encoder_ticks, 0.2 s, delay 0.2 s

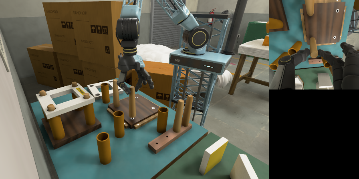R joints 50 42 57 111 -41 55 -131, 650 -77 1094, -5 2 -100, -93 36 6, 21, tips 0 -25 175, 30 94 176, 0 20 177, -30 96 176. Torso joints 628. Base. Camera 1185 343 1453, -70 -53 -47, -60 80 0
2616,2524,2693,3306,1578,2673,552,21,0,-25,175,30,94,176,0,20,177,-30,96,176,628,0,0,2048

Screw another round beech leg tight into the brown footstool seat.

2607,2534,2679,3311,1566,2657,561,7,0,-12,171,30,95,176,0,1,170,-30,95,176,629,0,0,2048
